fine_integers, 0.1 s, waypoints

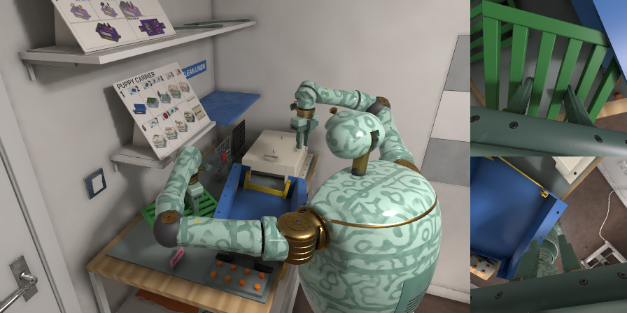R 438 -171 1196, 0 0 -100, 0 -100 0, 30. L 519 300 1051, 11 -6 -99, -99 3 -11, 47. Base. Camera -347 722 1728, 73 -52 -45, -59 -81 -1
43807,-17057,119552,-31368,-26,-6,3006,51866,29951,105085,-21533,22269,-1772,4692,0,0,0

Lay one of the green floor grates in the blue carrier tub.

43863,-17134,119529,-31415,-8,16,3006,51959,29924,105060,-21648,22358,-1848,3688,22,0,-1
